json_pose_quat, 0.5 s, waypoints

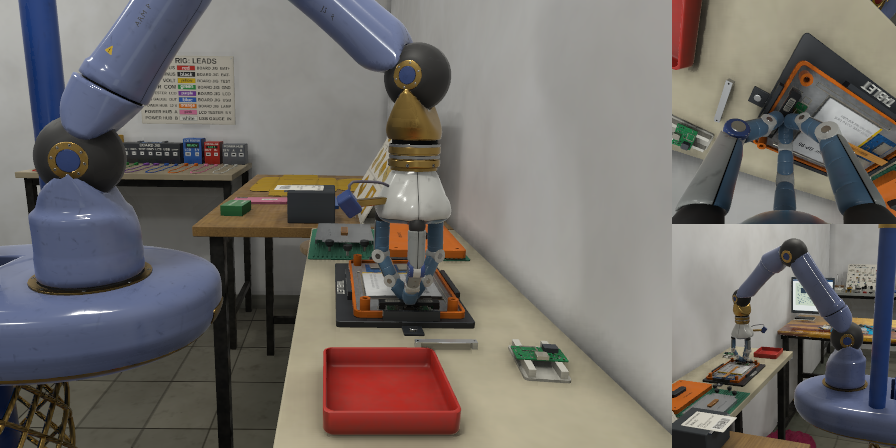R 497 -103 838, 1 -1 -100, 0 100 -1, 1, tips 0 -9 147, 5 6 147, -6 6 146. Base. Camera 398 -673 1047, 1 98 -22, 100 -1 1
{"arm": {"position": [0.497, -0.103, 0.838], "rotation": [0.004, 0.001, 1.000, -0.004], "gripper": 0.001, "thumb": [0.000, -0.009, 0.147], "index": [0.005, 0.006, 0.147], "middle": [-0.006, 0.006, 0.146]}, "base": [0.000, 0.000, 0.000]}

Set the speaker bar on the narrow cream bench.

{"arm": {"position": [0.487, -0.110, 0.855], "gripper": 0.002, "thumb": [0.000, 0.005, 0.139], "index": [-0.011, -0.006, 0.135], "middle": [0.008, -0.004, 0.136]}}
